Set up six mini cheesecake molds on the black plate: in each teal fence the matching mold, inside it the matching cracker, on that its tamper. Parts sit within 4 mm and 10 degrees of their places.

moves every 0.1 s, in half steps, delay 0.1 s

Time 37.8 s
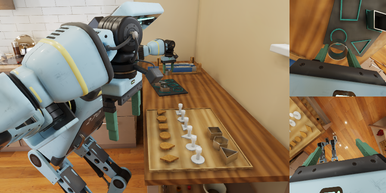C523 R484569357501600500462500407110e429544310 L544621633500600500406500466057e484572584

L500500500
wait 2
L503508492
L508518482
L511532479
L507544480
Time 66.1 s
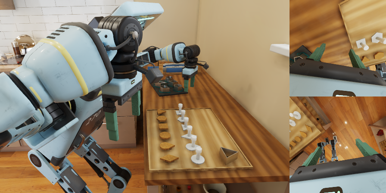C523 R484569357501600500462500407110e429544310 L561612516500600500442500419076e510574572

L512500388500496500500e574494441
L513500390500496500500e571494435
L510502389498496501500
L511500390497496499500
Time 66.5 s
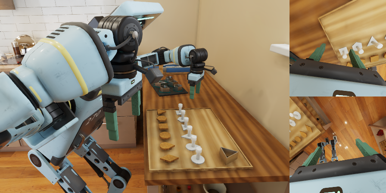C523 R484569357501600500462500407110e429544310 L563613492500600500444500417076e526573558

L510500389500496500500
L510500389500496500500
L510500389e548492410
L513500390499498498500
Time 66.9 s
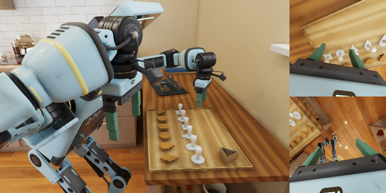C523 R484569357501600500462500407110e429544310 L565613471499600500446500416076e536573544

L513500390499496498500
L510500389
L510500389500496500500
L511500390
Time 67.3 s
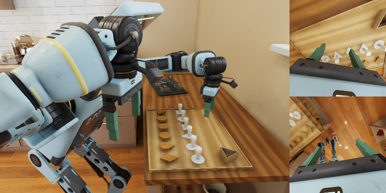C523 R484569357501600500462500407110e429544310 L568612446500600500448500414076e544572522

L511502390499498498500
L513502390
L513508390499498498500
L511516392
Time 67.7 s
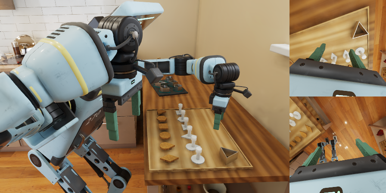C523 R484569357501600500462500407110e429544310 L570613422499600501450500413076e546571498

L511528403
L508534417
L507530446
L505522470
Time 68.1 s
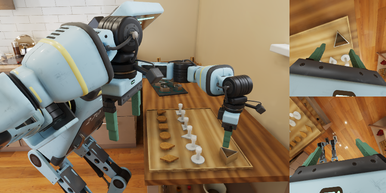C523 R484569357501600500462500407110e429544310 L571620402499600501450500413076e540572472

L504512488
L502506495
hold
hold
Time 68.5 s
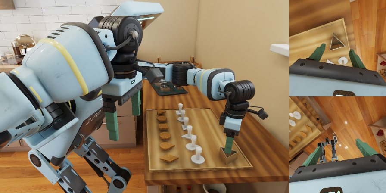C523 R484569357501600500462500407110e429544310 L572621400500600500450500413076e539573470

hold
L499512498500500500494
L499528496
L499548496
L501558497499502498500
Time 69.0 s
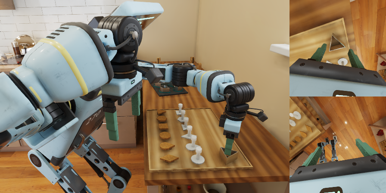C523 R484569357501600500462500407110e429544310 L572625399500600500450500413070e539576469

L500550500
L500532500
L500514500
L499506498
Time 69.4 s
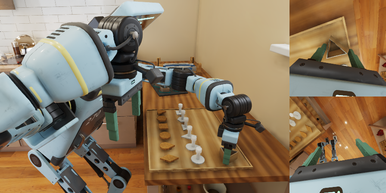C523 R484569357501600500462500407110e429544310 L572634399500600500450500414070e539580469

L500502500
L500500500501500502479
hold
hold
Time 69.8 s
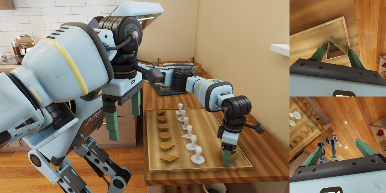C523 R484569357501600500462500407110e429544310 L572635399500600500450500414066e539580469

hold
hold
hold
L500486500
L501468502
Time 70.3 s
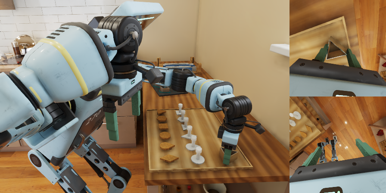C523 R484569357501600500462500407110e429544310 L572635399500600500450500414057e539580469

L500442504
L496420512
L490412534
L484420558500498500500
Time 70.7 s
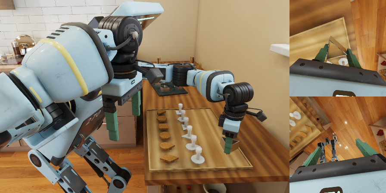C523 R484569357501600500462500407110e429544310 L571621401500600500449500414057e540574471

L480438581
L477460595e523482607
L473480601499498503500
L472490603
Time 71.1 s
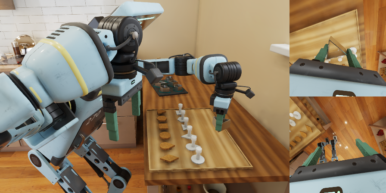C523 R484569357501600500462501407110e429544310 L567609419501600500450500413057e545568489

L471496606501498502500
L471500606
L472502608501496502500
L472502608501496502500
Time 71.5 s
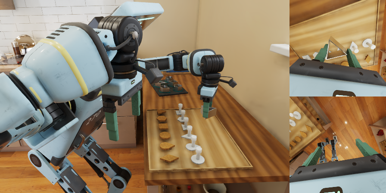C523 R484569357501600500462501407110e429544310 L561608442501600499452500413057e546569513

L472502608501496502500
L471502606501496502500
L471502606501496502500
L473502605e448496598
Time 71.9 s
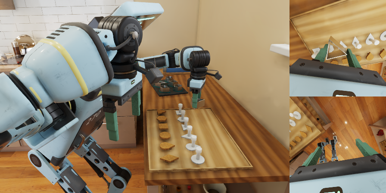C523 R484569357501600500462501407110e429544310 L555608465501600499454500411057e540571536

L473500607501498502500e440498594
L473500605501496502500e434506590
L472500608501496502500e426506585
L471500606503496501500e420502581
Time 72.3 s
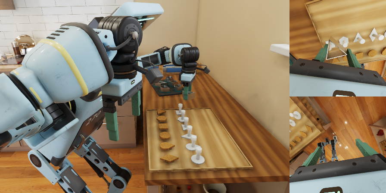C523 R484569357501600500462501407110e429544310 L549609488500600499456500410057e527572557

L473500605
L473500605500496500500
L473500605
L473500607501496502500
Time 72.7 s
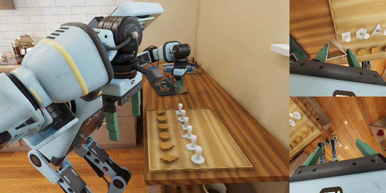C523 R484569357501600500462501407110e429544310 L543608511500600499459500409057e508573574

L473498605
L473498605502496499500
L471500606502496499500e401506526
L473500605e406502518
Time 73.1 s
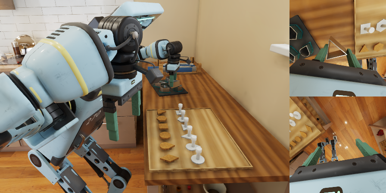C523 R484569357501600500462501407110e429544310 L537608534500600500461500408057e485573584

L473502605501496502500e406482511
L473500605e408472506
L473498605502496499500e418464498
L473498607e425472495
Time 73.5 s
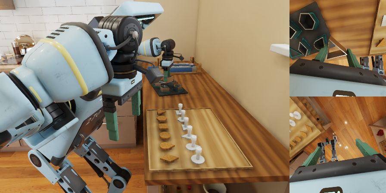C523 R484569357501600500462500407110e429544310 L531609556500600499463499407057e464570587

L473498605502498499500e439486494
L471500606500496500500e452496493
L471500606e461500494
L473500605503498501500e470500495
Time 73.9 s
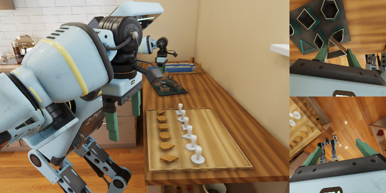C523 R484569357501600500462500407110e429544310 L525608582500600499466499406057e448567585

L473502605503498501500e479498495
L473504605e486500497
L472514603e496504500
L473526601e498508501
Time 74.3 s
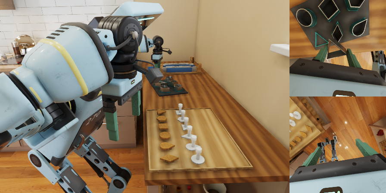C523 R484569357501600500462501407110e429544310 L520609602500600499467499406057e445567584

L477536589502498499500e505508502
L482542574e508512503
L489538547
L495526526
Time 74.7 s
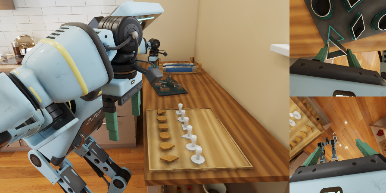C523 R484569357501600500462500407110e429544310 L515617620500600499468500405057e446569585

L500516511
L501510502
L500506500
L500504500
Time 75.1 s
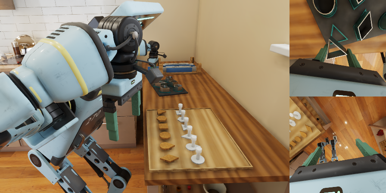C523 R484569357501600500462500407110e429544310 L514620622500600500468500405057e446570585

hold
hold
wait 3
L509508496
L519518495
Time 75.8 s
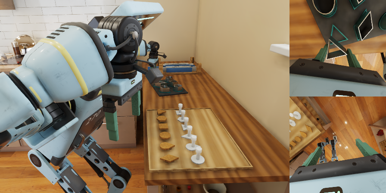C523 R484569357501600500462500407110e429544310 L514621622501600500468500405057e446570585

L525534492
L523544493
L513542495
L504534499e503514501
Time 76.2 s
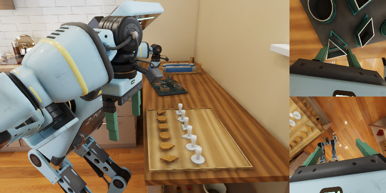C523 R484569357501600500462500407110e429544310 L519628621500600500468500405057e450571586

L500524500500500500500
L500516500
hold
hold
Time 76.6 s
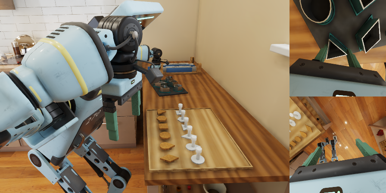C523 R484569357501600500462500407110e429544310 L519633621500600500468500405057e450573586

hold
L500500500500500500510
L500500500500500500509
hold
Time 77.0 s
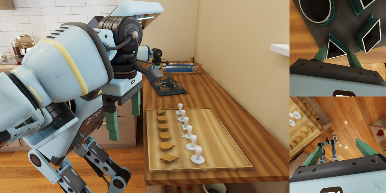C523 R484569357501600500462500407110e429544310 L519634621500600500468500405066e450573586

hold
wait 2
L500488500
L500470500
L502444493
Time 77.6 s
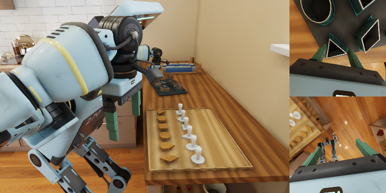C523 R484569357501600500462500407110e429544310 L520632621500600500468500405066e450573586

L503424481e497484499
L508420456500506500500e492484497
L512430431500512500500e490486497
L515448412500518500500e493488498
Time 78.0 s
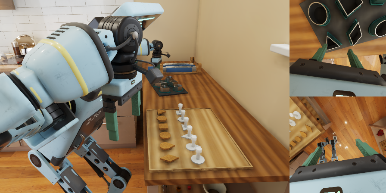C523 R484569357501600500462500407110e429544310 L521616614500600500465500406066e449569585

L518468403498522501500e493494498
L517486396498528501500
L518496394498534501500e507504502
L519500389498536501500e514506503
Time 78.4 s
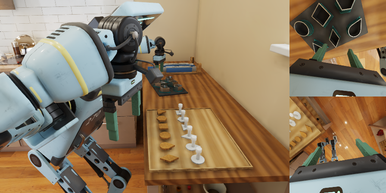C523 R484569357501600500462500407110e429544310 L524610593500600501448501414066e448567585

L519500389498534501500e521508505
L518500392498534501500
L520500391498536501500
L520502391498536501500
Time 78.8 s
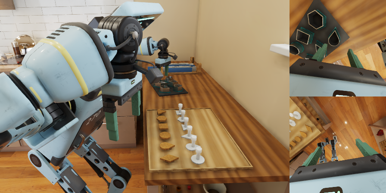C523 R484569357501600500462500407110e429544310 L528610567500600501425500433066e454568586

L518502394498534501500e558510505
L517500395497534499500
L518500392497534499500
L516500393500534500500
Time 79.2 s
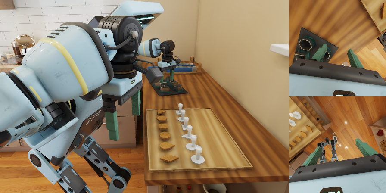C523 R484569357501600500462500407110e429544310 L531610547500600500412500452066e464569587

L516500393500534500500
L516500393498532501500
L513502392498530501500
L510502393498524501500
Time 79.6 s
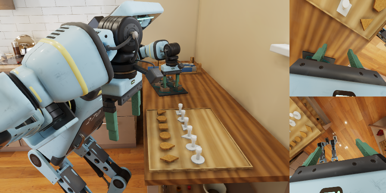C523 R484569357501600500462500407110e429544310 L534610523500600500403500475066e485570584

L508502394500516500500
L506504401500508500500
L506504412498504501500
L503504437
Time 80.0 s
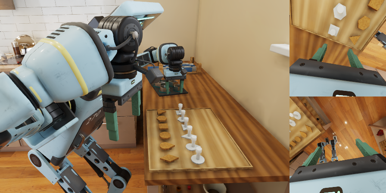C523 R484569357501600500462500407110e429544310 L536611501500600501401500486066e508574573

L502504463e533500474
L500502485499500498500
L500500496
hold
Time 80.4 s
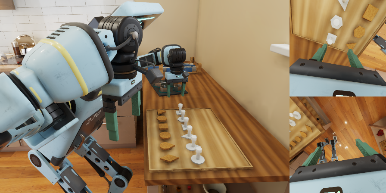C523 R484569357501600500462500407110e429544310 L536611494500600500401500486066e517575567

hold
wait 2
B496501497
B484504489
B469509478
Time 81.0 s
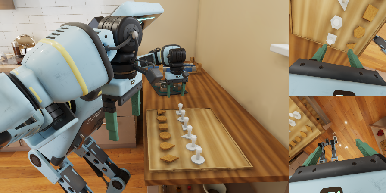C523 R483570357501600500462500408110e425544312 L536611494500600500401500487066e517575567

B456512469
B450514466
B452514467
B461511472
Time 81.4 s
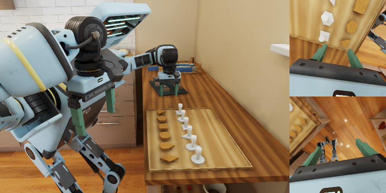C523 R461569363501600500454500411110e403544321 L525611495500600500400500494066e513575569

B475507482
hold
hold
hold
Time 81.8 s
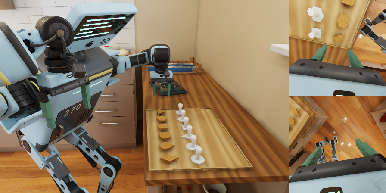C523 R446569370501600500449500414110e386544330 L517611498501600500400501500066e509575572

hold
hold
hold
hold
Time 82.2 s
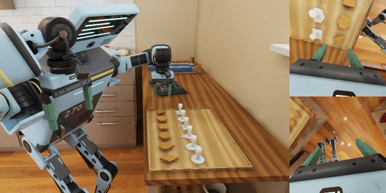C523 R447569368501600500450500414110e387544330 L518611497500600500400500500066e510575571

L500512500
L498524501
L498540501
L497552499500498500500
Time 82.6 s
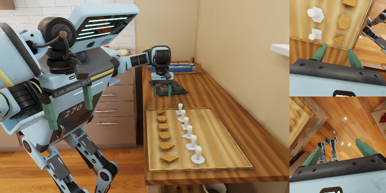C523 R447569368501600500450500414110e387544330 L518615497500600500400500500066e509576572

L497544499
L498528501
L500514500
hold
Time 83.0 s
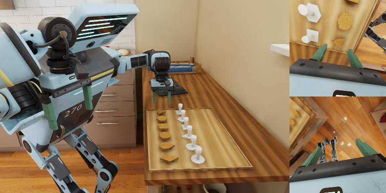C523 R447569368501600500450500414110e387544330 L518623497500600500400500499066e508578573

hold
hold
hold
L502512499500500500497
L503526497
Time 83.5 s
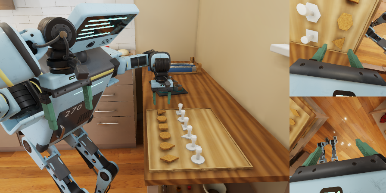C523 R447569368501600500450500414110e387544330 L518624497500600500400500499064e508578573

L501544497500502500500
L502554499500502500497
L500548500
L500530500500500500497
